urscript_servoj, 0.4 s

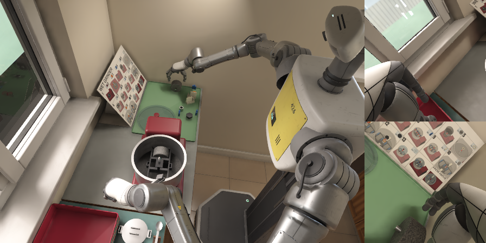R joints 5 68 -33 81 50 -25 18, 531 -664 99, 1 -12 -99, 100 0 1, 81, tips 11 2 134, 26 100 136, 7 99 135, -11 44 71. L joints 32 57 -51 119 25 -55 51, 632 221 272, 17 -6 -98, -93 34 -18, 14, tips 15 -29 134, 16 -72 136, 7 -47 80, -11 -43 71. Torso joints 901. Base. Camera 433 550 1101, 2 -65 -76, -99 -12 8
servoj([0.0801, 1.1950, -0.5722, 1.4140, 0.8710, -0.4325, 0.3211]) # right
rq_move(56) # right
set_thumb([0.011, 0.002, 0.134]) # right
set_index([0.026, 0.100, 0.136]) # right
set_middle([0.007, 0.099, 0.135]) # right
set_ring([-0.011, 0.044, 0.071]) # right
servoj([0.5620, 1.0006, -0.8874, 2.0716, 0.4358, -0.9518, 0.8984]) # left
rq_move(220) # left
set_thumb([0.015, -0.029, 0.134]) # left
set_index([0.016, -0.072, 0.136]) # left
set_middle([0.007, -0.047, 0.080]) # left
set_ring([-0.011, -0.043, 0.071]) # left
set_torso([0.901])
set_base([0.000, 0.000, 0.0000])

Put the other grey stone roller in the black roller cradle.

servoj([0.1136, 1.1205, -0.6110, 1.3069, 0.8748, -0.3841, 0.2671]) # right
rq_move(221) # left
set_index([0.016, -0.071, 0.135]) # left
set_base([0.000, 0.000, 0.0001])
